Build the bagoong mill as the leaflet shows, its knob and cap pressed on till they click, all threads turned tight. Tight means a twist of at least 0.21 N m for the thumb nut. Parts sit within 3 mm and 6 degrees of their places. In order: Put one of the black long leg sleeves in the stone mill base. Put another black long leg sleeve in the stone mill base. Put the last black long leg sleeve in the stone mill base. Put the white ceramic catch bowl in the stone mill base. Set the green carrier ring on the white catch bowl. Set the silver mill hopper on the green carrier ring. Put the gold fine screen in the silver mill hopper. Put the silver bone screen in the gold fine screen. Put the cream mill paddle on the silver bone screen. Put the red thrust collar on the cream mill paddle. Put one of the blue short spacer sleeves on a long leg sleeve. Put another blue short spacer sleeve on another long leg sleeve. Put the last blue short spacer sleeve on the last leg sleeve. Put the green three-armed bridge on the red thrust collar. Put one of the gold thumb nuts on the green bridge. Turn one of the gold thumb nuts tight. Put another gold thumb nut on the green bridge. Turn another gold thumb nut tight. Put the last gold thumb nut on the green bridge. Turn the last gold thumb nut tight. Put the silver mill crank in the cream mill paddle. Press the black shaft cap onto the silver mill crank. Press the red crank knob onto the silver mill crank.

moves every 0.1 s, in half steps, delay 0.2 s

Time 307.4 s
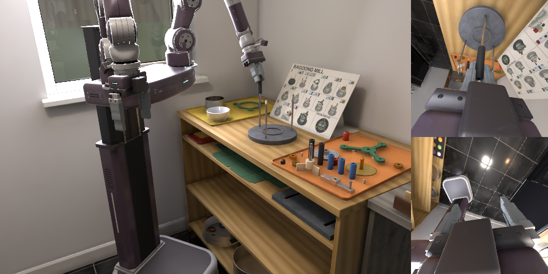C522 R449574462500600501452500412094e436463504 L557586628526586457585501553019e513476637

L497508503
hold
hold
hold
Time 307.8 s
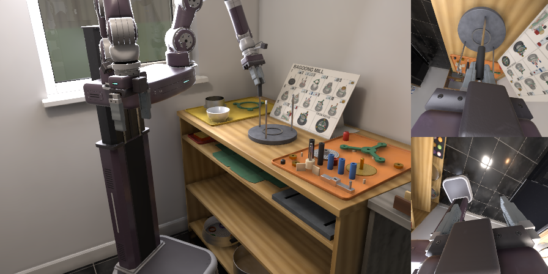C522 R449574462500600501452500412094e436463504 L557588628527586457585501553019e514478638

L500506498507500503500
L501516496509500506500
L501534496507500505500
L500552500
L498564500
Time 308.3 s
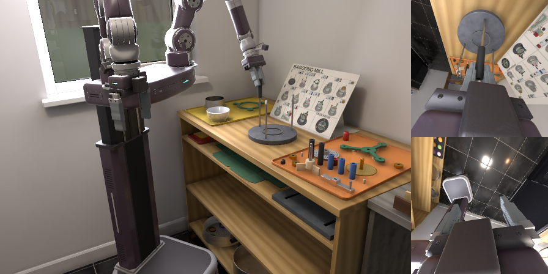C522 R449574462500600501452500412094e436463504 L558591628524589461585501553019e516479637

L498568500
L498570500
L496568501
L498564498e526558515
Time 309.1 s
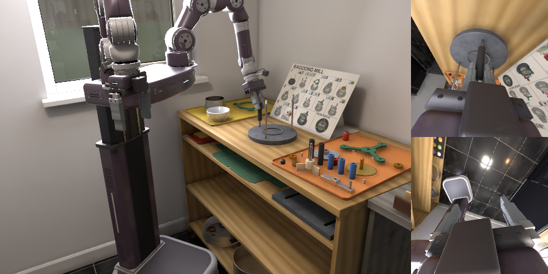C522 R449574462500600501452500412094e436463504 L558620628524589461585501553019e528503642

L498516500
L498508500
hold
hold
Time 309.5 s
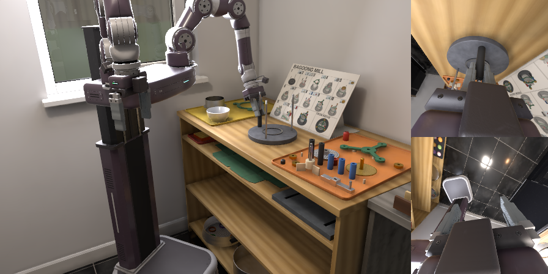C522 R449574462500600501452500412094e436463504 L558625628524589461585500553019e529507643

hold
L498502500500500500512
hold
hold
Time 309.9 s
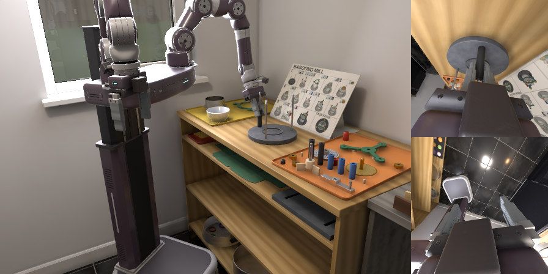C522 R449574462500600501452500412094e436463504 L558626628524589461585500553031e529507643

hold
hold
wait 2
L492478510
L486454519
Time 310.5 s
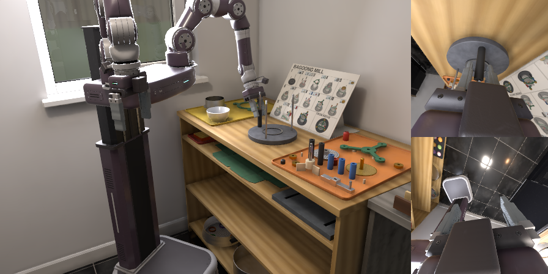C522 R449574462500600501452500412094e436463504 L558626628524589461585500553031e529507643

L483428524
L481410525
L486398519
L493394508
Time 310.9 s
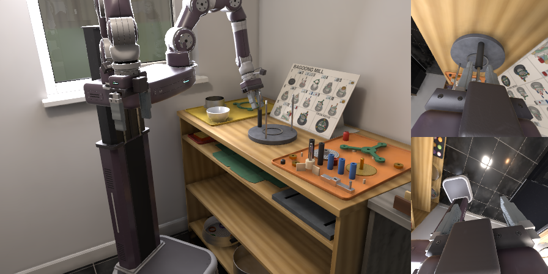C522 R449574462500600501452500412094e436463504 L555611633525589461584500554031e523494645

L502392491
L509396476498502502500
L520416451
L531444426500502500504
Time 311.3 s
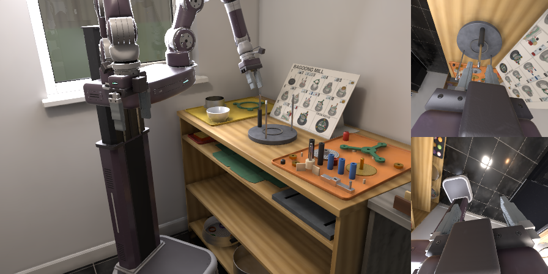C522 R449574462500600501452500412094e436463504 L555588632524589461585500553031e513476638

L538480408
L541510403498502500500
L541528403
L539538406498502500500
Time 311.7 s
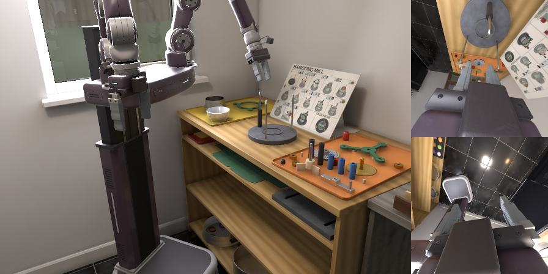C522 R449574462500600501452500412094e436463504 L563583613523589462585500552035e514473626

L539540406498502498500
L537540406
L537540406
L537540406500502498500
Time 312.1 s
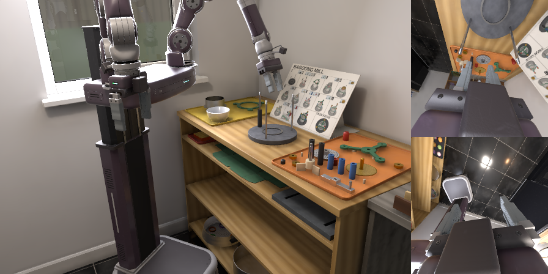C522 R449574462500600501452500412094e436463504 L573593590523589461586501551035e524480615

L538540408
L540542408
L539540406498500498500
L539540406498502498500
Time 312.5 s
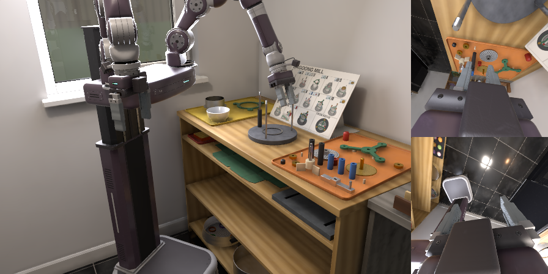C522 R449574462500600501452500412094e436463504 L581601572522589461586501551035e532491602

L538540408
L537540413
L528544431
L519544453
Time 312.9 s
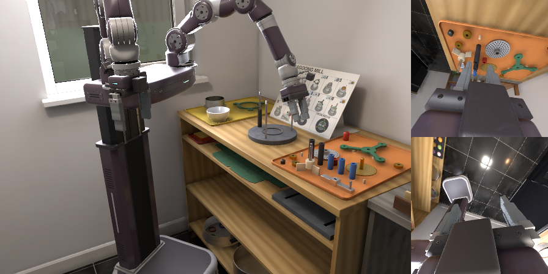C522 R449574462500600501452500412094e436463504 L589611552522589461587501550035e538503589

L509536476
L502524491
L500512500
hold
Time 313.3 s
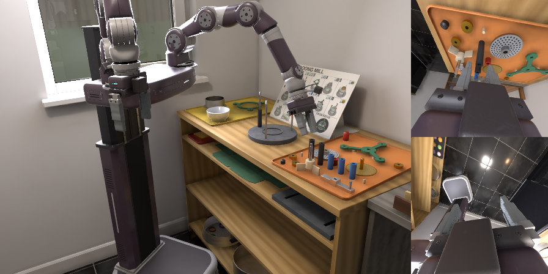C522 R449574462500600501452501412094e435463504 L592619545522589460587501550035e541512584

hold
hold
hold
L503514495
L506530489500502500500
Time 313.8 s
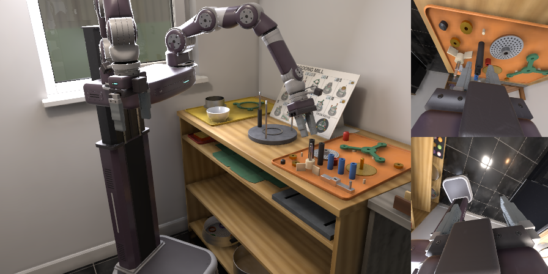C522 R449574462500600501452501412094e436463504 L592620545522589460587500550035e541513584

L507538484
L509536484
L506528489
L503516493
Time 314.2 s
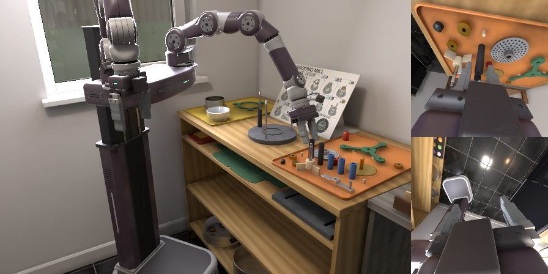C522 R449574462500600501452501412094e436463504 L594628542522589460587501549035e542522582

hold
hold
hold
hold
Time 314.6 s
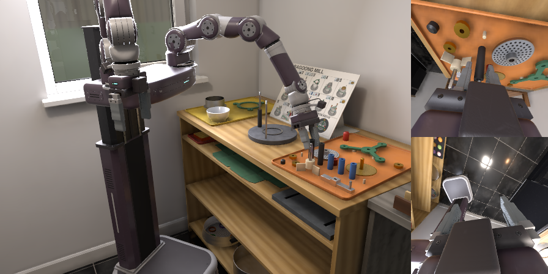C522 R449574462500600501452501412094e435463504 L594630541522589460587501549035e543524581

L498498502500500500465
hold
hold
hold
hold
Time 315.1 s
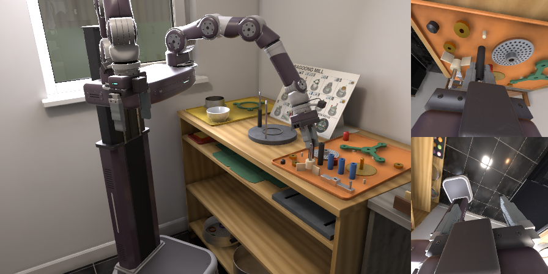C522 R449574462500600501452501412094e436463504 L594630541522589460587501549020e543524581

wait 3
L498476502
L499450504
L495428515
L492416530
L487424556498500500500
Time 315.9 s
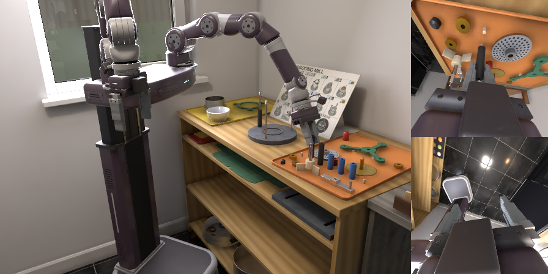C522 R449574462500600501452501412094e436463504 L595623541522589460587500549020e541515583

L484436579498498500500
L483442592
L481446594500498500500
L481446594
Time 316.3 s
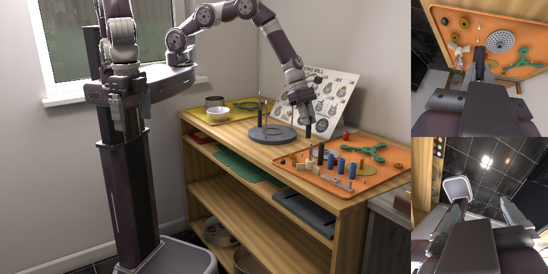C522 R449574462500600501452501412094e436463504 L592607554523588459587500550020e538500593

L481446592498498500500
L481446592
L481448592500498500500
L481448592500498500500
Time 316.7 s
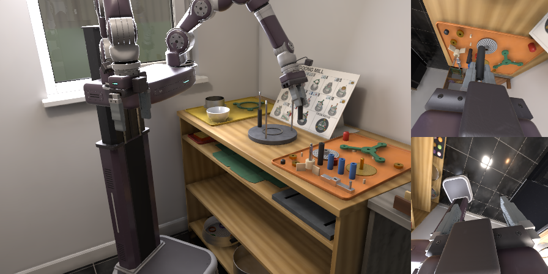C522 R449574462500600501452501412094e436463504 L589595575525587458586501551019e533488606

L482448590
L484456577500500500500
L487464562498498500500
L491474543
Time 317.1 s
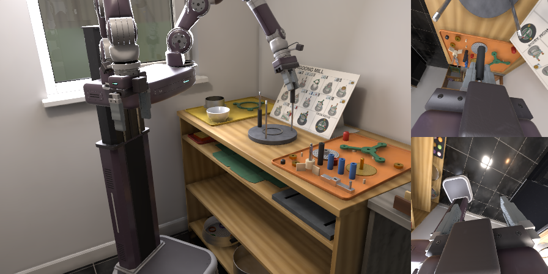C522 R449574462500600501452501412094e436463504 L585583594526587458585500552019e526479617

L493484526
L496492511
hold
hold
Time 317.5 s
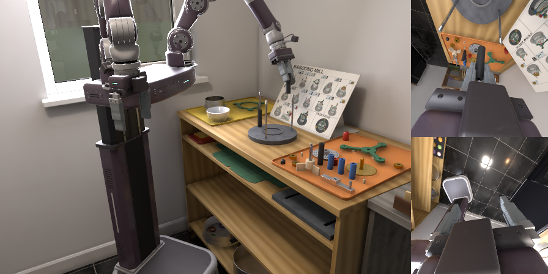C522 R449574462500600501452500412094e436463504 L584579602526587457585501553019e524477621

hold
hold
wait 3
L512502516
L523506530
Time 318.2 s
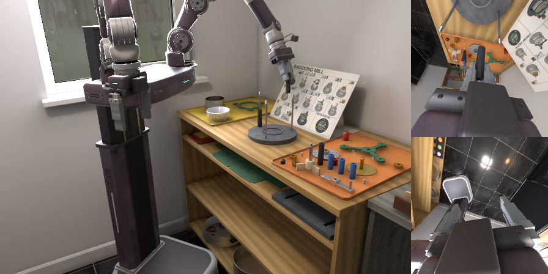C522 R449574462500600501452500412094e436463504 L584579602526587457585501553019e524477621

L526508535502500498500
L525506533
L519508524
L509510514
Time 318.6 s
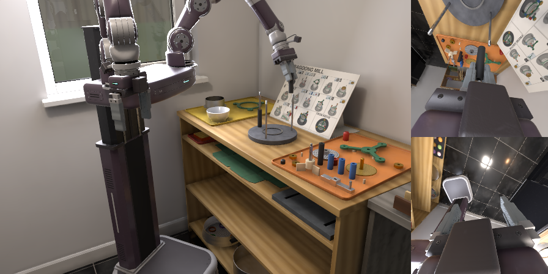C522 R449574462500600501452500412094e436463504 L589581609526587458585500553019e528481624

L503512505
L498512500
L496506501
hold
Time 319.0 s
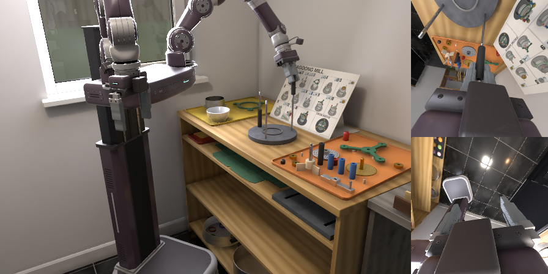C522 R449574462500600501452500412094e436463504 L591584611526587458585500553019e530483626

hold
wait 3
L498498498
hold
hold
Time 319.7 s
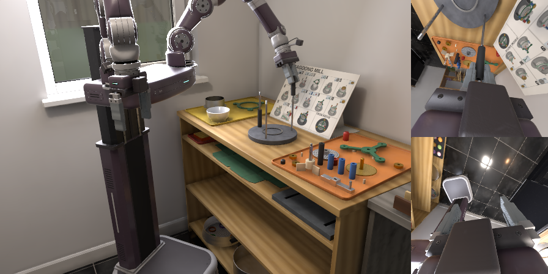C522 R449574462500600501452500412094e436463504 L591584611527587458585500553019e530483626

hold
L497506503
L495514503
L497516503
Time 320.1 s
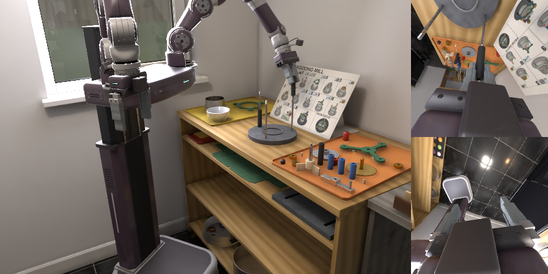C522 R449574462500600501452500412094e436463504 L591585611527587458585500553020e530484626

L496514501
L496508501
hold
hold
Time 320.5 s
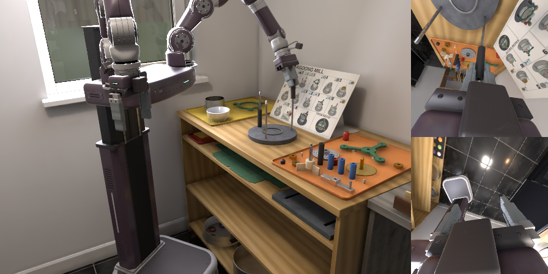C522 R449574462500600501452500412094e436463504 L591588611527587458585500553020e531486626

L498506498505500505500
L499516496509500506500
L499536496
L498552498502500502500
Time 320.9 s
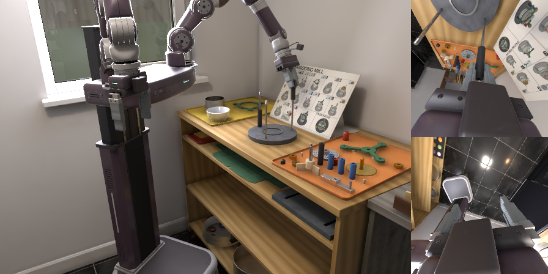C522 R449574462500600501452500412094e436463504 L591590610524589461585500553020e532487625

L498562500
L496568501
L496568501
L496568499
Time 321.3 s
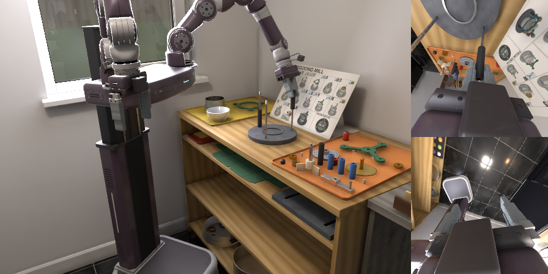C522 R449574462500600501452500412094e436463504 L591605610524589462585500553019e538496625

L496566499
L496564499
L496552499
L496536499
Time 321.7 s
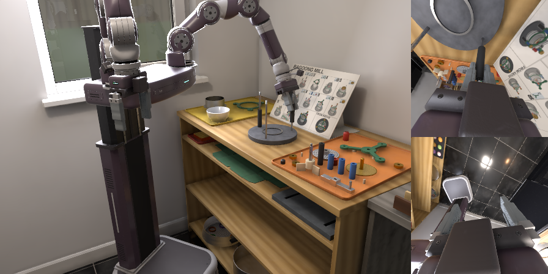C522 R449574462500600501452500412094e436463504 L592619610524589462585500553019e543508626

L496526499
L496516499
L496508499
hold
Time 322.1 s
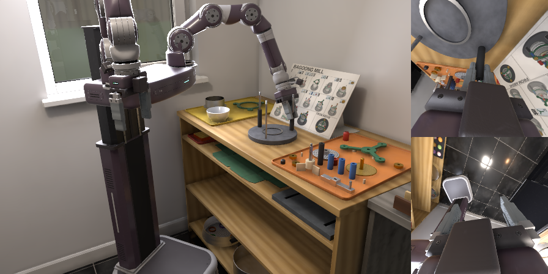C522 R449574462500600501452500412094e436463504 L592625610524589462585500553019e544514626

hold
hold
L496500499500500500511
hold
hold
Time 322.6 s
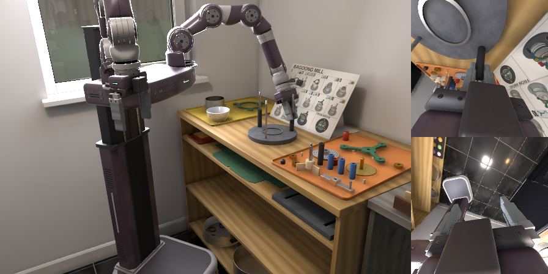C522 R449574462500600501452500412094e436463504 L591626610524589462585500553031e544514626

hold
hold
hold
L492478510
L486454519
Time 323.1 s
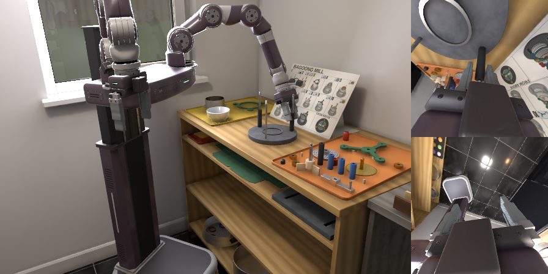C522 R449574462500600501452500412094e436463504 L591626610524589462585500553030e544514626

L483428524
L483410526
L488398519
L493396506
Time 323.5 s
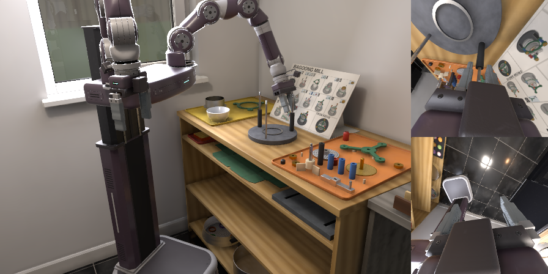C522 R449574462500600501452500412094e436463504 L588611615524589462585500553030e539501629

L500402480
L504416452498502500504
L507456425
L511500406
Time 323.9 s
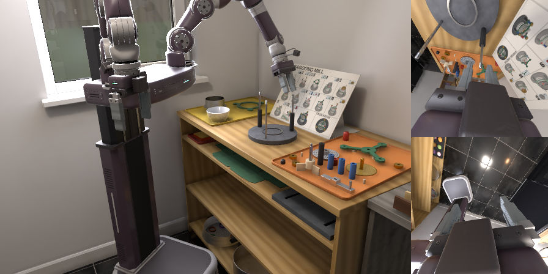C522 R449574462500600501452500412094e436463504 L588591611524589462585500553035e531486625

L513528399500504500500
L512540401
L510542404
L508544404498502500500
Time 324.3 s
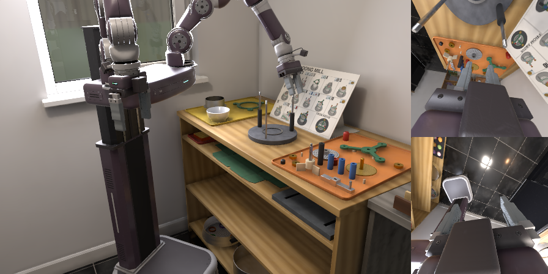C522 R449574462500600501452500412094e436463504 L591595589523589462586500551034e535489613

L510544404
L512542403
L510542404
L510544404498502498500
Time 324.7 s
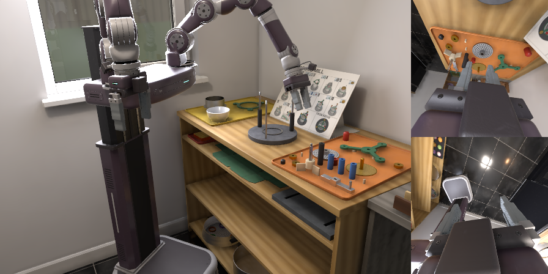C522 R449574462500600501452500412094e436463504 L594605568522590461586501551034e539499599

L513544405
L513540407
L509534418
L507528435500502498500
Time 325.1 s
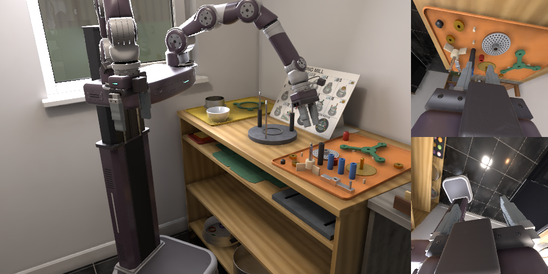C522 R449574462500600501452500412094e436463504 L597616545521589461587501550034e541511586

L505518456
L503512475
L502504489
hold
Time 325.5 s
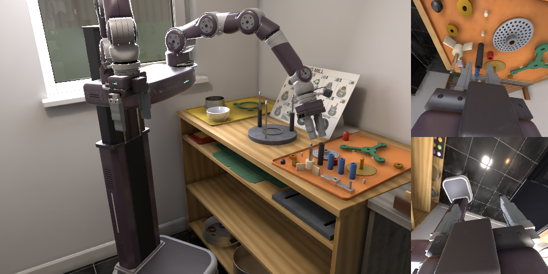C522 R449574462500600501452501412094e435463504 L597620536521589461587501549034e541519580

hold
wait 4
L499500504
hold
hold
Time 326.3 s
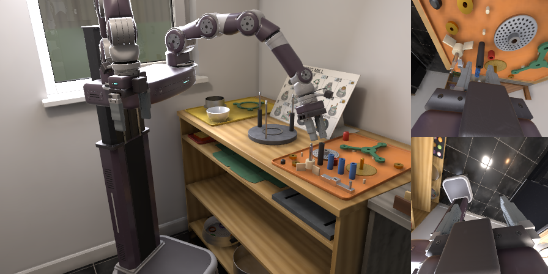C522 R449574462500600501452501412094e436463504 L598620536522589461587500549034e541519580

hold
L503514495
L506530489
L507538486
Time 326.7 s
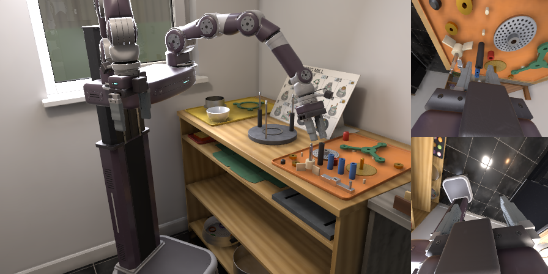C522 R449574462500600501452501412094e436463504 L598621535522589461587500549034e542521579

L509536486
L506526491
L503516495
hold
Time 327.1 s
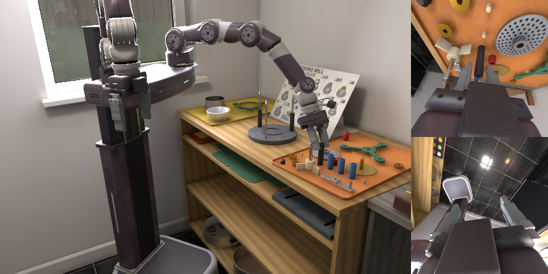C522 R449574462500600501452501412094e436463504 L600629532521589461587501549034e542530578

L498500502
hold
hold
hold
L498498502498500500465
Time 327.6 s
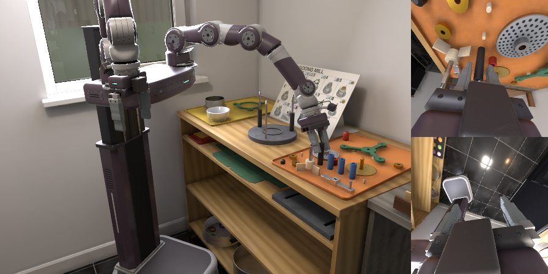C522 R449574462500600501452501412094e436463504 L600630532522589461587500549034e542532578

hold
hold
L498500502
hold
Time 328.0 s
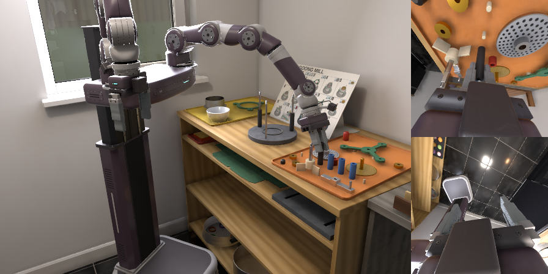C522 R449574462500600501452501412094e435463504 L600630532522589460587501549019e542532578

hold
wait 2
L498474502
L497448505
L489424517
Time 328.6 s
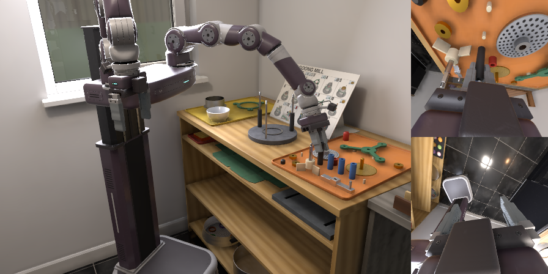C522 R449574462500600501452501412094e436463504 L600630532521589460587501549019e542530578

L478412531
L463420555500498500500
L450434574
L446442583
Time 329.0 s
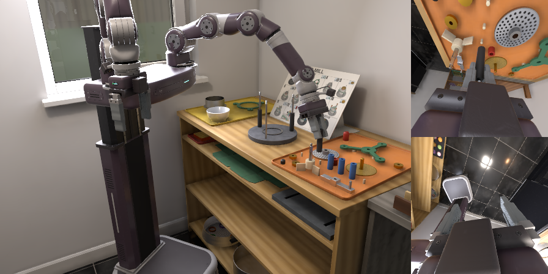C522 R449574462500600501452501412094e435463504 L598613536523589460587500549019e540510582

L444444585
L444446585500500500500
Re500502500 L443446586e464428551
L442446584500498502500
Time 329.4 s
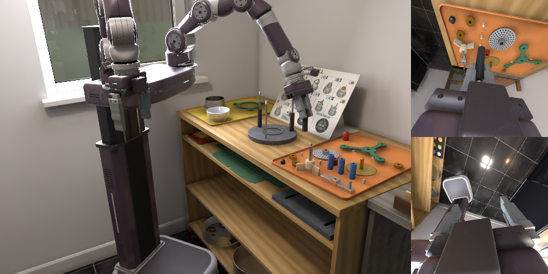C522 R449574462500600501452501412094e436463504 L585599556524588459586500550019e532492593

L444446583
L444446583
L446446583502500500500
L446446583
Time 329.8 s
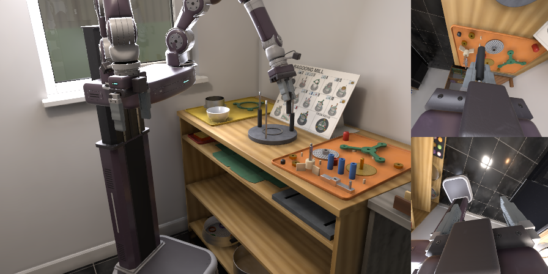C522 R449574462500600501452501412094e436463504 L573586575524588459586500551019e522478605

L448450581500498500500
L453468569
L462488553
L478508531
